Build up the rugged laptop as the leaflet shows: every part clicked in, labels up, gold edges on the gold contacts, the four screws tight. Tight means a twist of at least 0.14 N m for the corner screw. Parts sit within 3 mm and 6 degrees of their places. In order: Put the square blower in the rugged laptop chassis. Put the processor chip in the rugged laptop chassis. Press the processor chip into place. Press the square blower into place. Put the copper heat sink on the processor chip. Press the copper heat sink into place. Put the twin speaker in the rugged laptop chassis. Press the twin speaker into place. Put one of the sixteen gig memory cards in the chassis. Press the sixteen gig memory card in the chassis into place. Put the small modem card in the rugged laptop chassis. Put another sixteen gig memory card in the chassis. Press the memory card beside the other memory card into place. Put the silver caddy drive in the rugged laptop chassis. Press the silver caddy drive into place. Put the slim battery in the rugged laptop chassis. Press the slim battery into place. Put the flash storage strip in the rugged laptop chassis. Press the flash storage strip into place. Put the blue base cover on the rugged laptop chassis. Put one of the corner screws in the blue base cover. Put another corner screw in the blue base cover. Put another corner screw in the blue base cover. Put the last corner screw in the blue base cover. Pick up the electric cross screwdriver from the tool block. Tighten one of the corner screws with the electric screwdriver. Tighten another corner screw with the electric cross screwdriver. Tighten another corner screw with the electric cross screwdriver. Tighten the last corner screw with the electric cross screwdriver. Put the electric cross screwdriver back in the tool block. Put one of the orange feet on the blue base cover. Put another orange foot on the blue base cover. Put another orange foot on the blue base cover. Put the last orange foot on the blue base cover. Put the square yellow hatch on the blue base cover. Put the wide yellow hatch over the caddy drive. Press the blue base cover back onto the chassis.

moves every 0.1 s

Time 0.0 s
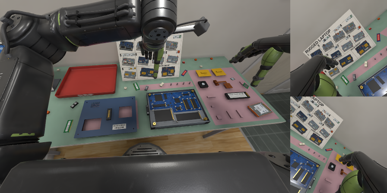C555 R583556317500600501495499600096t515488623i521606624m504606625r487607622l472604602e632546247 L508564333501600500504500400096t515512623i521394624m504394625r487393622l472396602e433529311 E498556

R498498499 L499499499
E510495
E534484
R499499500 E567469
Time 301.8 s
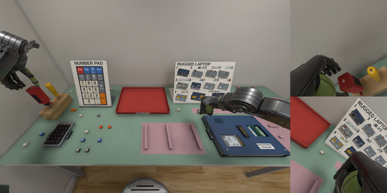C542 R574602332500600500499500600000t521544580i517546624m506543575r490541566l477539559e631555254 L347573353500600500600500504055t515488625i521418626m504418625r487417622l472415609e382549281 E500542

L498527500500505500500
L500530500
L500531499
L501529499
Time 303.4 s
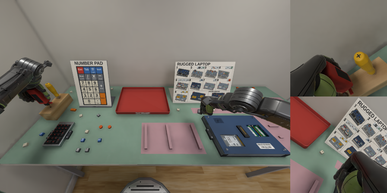C542 R574602332500600500499500600000t521544580i517546624m506543575r490541566l477539559e631555255 L347595354500600501600500500053t515489625i521418626m504423625r487422622l472421609e379559278 E500542

Lm500505500r500505500l500505500
Lm500505500r500505500l500505500
Lt501487498i500507499m500503499r500501500l501500500
Lt502470494i500515498m500507498l500499500
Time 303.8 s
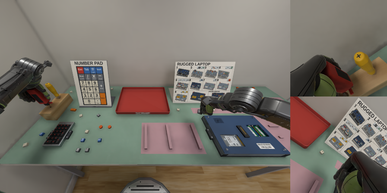C542 R574602332500600500499500600000t521544580i517546624m506543575r490541566l477539559e631555255 L347595354499600501600501500048t515487624i521420625m504427626r487428622l472427609e379559278 E500542

Lt504458488i499522496m500511496
Lt503467489m500514495
Lt503464487i499522495m501521494r500506500l500506500
Lt503463486i500523494r500507500l500507500
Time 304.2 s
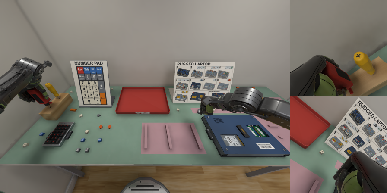C542 R574602332500600500499500600000t521544580i517546624m506543575r490541566l477539559e631555255 L347595354500600501600500500036t515477624i520426625m504427625r487428622l472427609e379559278 E500542

hold
hold
Lt503462485m500521492r501506498
L500500499
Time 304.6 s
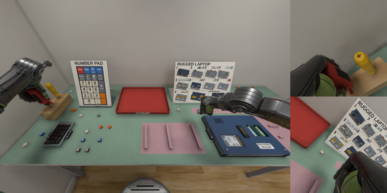C542 R574602332500600500499500600000t521544580i517546624m506543575r490541566l477539559e631555255 L347595354499600501600501500035t516478624i521427625m505428626r487433622l472432609e379559278 E500542

L500495499
L500488499
L500480500e501489503
L501473499
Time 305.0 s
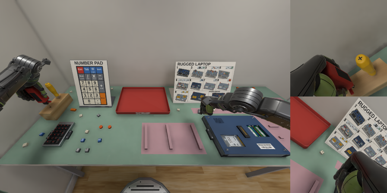C542 R574602332500600500499500600000t521544580i517546624m506543575r490541566l477539559e631555254 L347591354500600500600500500035t516478624i521427625m504428626r488434621l472432609e379557278 E500542

L501468499
L501467499
L501467499
L501472499
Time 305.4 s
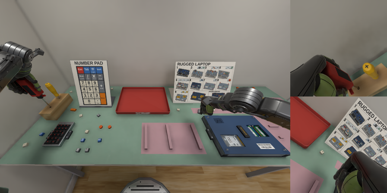C542 R574602332500600500499500600000t521544580i517546624m506543575r490541566l477539559e631555254 L347578354500600500600500500035t516478624i521427625m504428626r488434621l472432609e381551280 E500542

L501483499
hold
hold
hold
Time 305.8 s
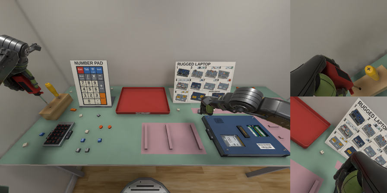C542 R574602332500600500499500600000t521544580i517546624m506543575r490541566l477539559e631555254 L347575354500600500600500500035t516478624i521427625m504428626r488434621l472432609e381550281 E500542

B500498500
B499493500
Lt501462485 B497486500
B496480500
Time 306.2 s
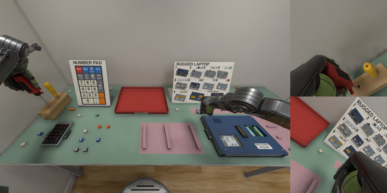C542 R574602332500600500499500600000t521544580i517546624m506543575r490541566l477539559e631554254 L347575354500600500600500500035t516478624i521427625m504428626r488434621l472432609e381550280 E500542

B495474500
B493468500
B492462500
B492458500
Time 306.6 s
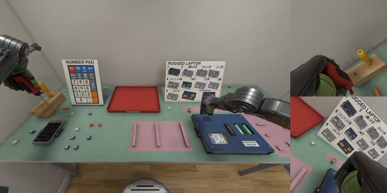C542 R574602332500600500499500600000t521544580i517546624m506543575r490541566l477539559e630555254 L347575354500600500600500500035t515478624i521427625m504428626r488434621l472432609e380550281 E500542

B491453500
B490448500
B489444501
B488441501
